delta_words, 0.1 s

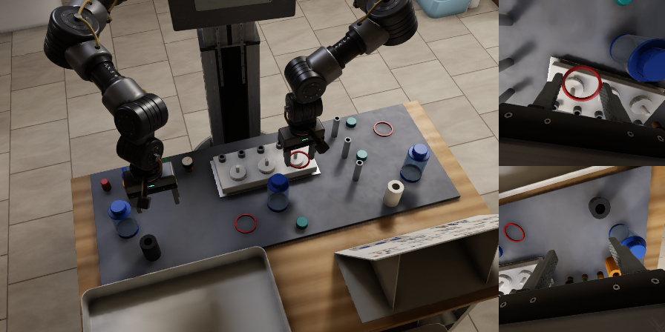R -246 1012 638, 0 100 -1, -96 0 -26, 80. L 108 1080 819, 0 100 0, -95 0 -32, 58. Base. Camera 1200, -2 81 59, 100 3 0

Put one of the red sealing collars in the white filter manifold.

R right 0 L left 54 down 3 away 15 cw 3 close 10 B500500500
